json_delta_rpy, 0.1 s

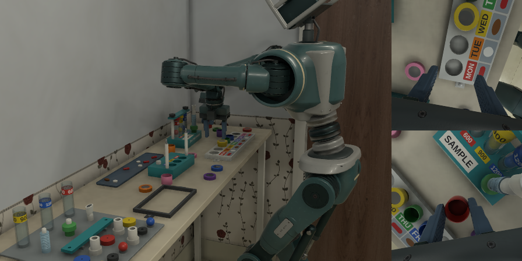R 510 -122 96, 7 25 -97, 96 -27 0, 37. L 372 40 90, 3 -11 -99, -98 -19 -1, 60. Base. Camera -495 1487 557, 53 -81 -26, -84 -55 -1

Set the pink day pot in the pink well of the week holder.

{"right": {"position": {"x": -18.6, "y": 21.6, "z": 0.0}, "rotation": {"roll": 0.0, "pitch": 0.2, "yaw": 4.1}, "grip": 0.31}, "left": {"position": {"x": -5.2, "y": 25.0, "z": -1.7}, "rotation": {"roll": -1.8, "pitch": -0.2, "yaw": 0.0}}}
